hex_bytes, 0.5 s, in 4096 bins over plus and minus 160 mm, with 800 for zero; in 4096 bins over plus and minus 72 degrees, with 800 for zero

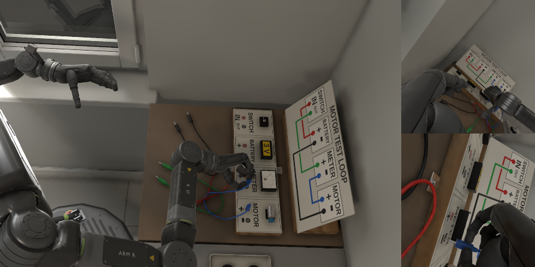R 210 1141 501, 65 50 -56, 66 0 76, 1, tips 18 35 107, 20 56 109, 7 45 63, -10 43 56, -22 42 51. L -241 1012 711, 59 15 -79, -80 6 -59, 96, tips 15 12 123, 21 -106 124, 4 -106 125, -13 -107 122, -28 -104 102. Base. Camera 1202, 5 86 50, 100 -6 0

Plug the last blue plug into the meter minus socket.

7FF83F8597DF7DF83CFFF800800800800800800800800800800800800800800800800800800800800800000800800800800800800800800800800800800800800800800800800
